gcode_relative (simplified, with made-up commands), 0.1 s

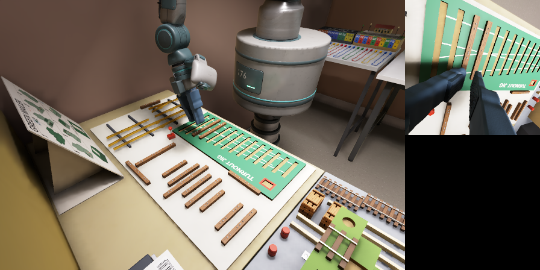R 436 78 747, -6 38 -92, -13 91 39, 13. Base. Camera 744 575 1126, -43 -67 -60, -83 56 -2

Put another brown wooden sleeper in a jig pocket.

G91 G1 X20.6 Y2.2 Z-0.1
